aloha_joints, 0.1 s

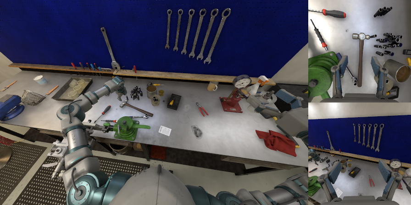R joints 61 70 13 135 -97 82 32, 355 -361 605, 94 32 -7, 33 -94 4, 96. L joints 99 46 -102 76 -99 78 103, 630 342 211, 26 20 -95, 93 -32 19, 64. Torso joints 480. Base. Head 8 50. Camera 64 -40 863, 63 12 -77, 15 -99 -3
[1.736, 0.809, -1.789, 1.320, -1.723, 1.355, 1.805, 0.67, 1.066, 1.222, 0.223, 2.351, -1.692, 1.439, 0.550, 1.00, 0.480, 0.000, 0.000, 0.000, 0.148, 0.879]

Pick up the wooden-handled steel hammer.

[1.657, 0.756, -1.820, 1.241, -1.746, 1.252, 1.812, 0.59, 1.059, 1.219, 0.228, 2.353, -1.694, 1.441, 0.549, 1.00, 0.481, 0.000, 0.000, 0.000, 0.147, 0.880]
